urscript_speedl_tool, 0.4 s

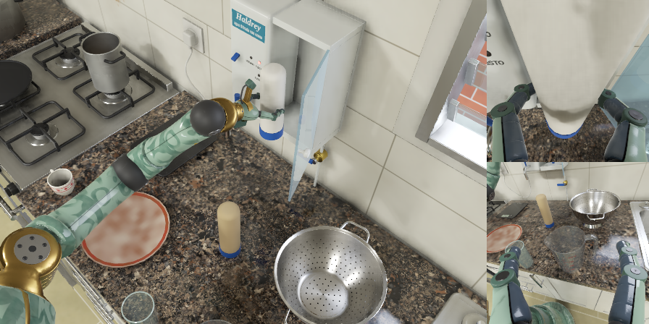R -109 718 114, 42 31 85, 89 7 -46, 83, tips 0 -50 96, 0 49 97. L 60 642 703, 73 34 59, 63 0 -78, 44, tips 0 27 96, 0 -27 96. Camera 1010, 0 76 65, 100 0 0

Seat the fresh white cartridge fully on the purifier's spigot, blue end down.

speedl(in_tool([0.000, 0.000, 0.000, 0.00, 0.00, 0.00]), a=5) # right
rq_move(0) # right
set_thumb([0.000, 0.000, 0.000]) # right
set_index([0.000, 0.000, 0.000]) # right
speedl(in_tool([0.035, 0.002, 0.103, 0.00, 0.00, 0.00]), a=5) # left
rq_move(165) # left
set_thumb([0.000, 0.000, 0.000]) # left
set_index([0.000, 0.000, 0.000]) # left
